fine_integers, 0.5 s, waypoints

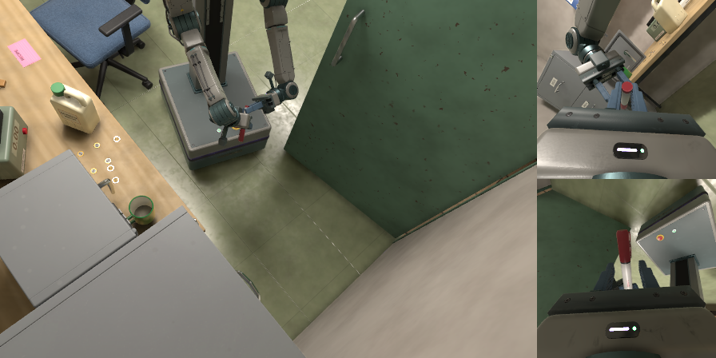R 436 -65 738, -13 49 -86, -60 -73 -33, 44. L 392 -38 756, 25 -96 14, -54 -26 -80, 16. Camera 1104 -472 2057, -30 28 -91, 38 91 16
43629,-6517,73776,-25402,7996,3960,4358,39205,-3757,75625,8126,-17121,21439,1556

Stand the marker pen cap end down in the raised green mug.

44690,-9841,76768,-25443,7901,3919,4358,39186,-3774,75625,8219,-17250,21325,1008
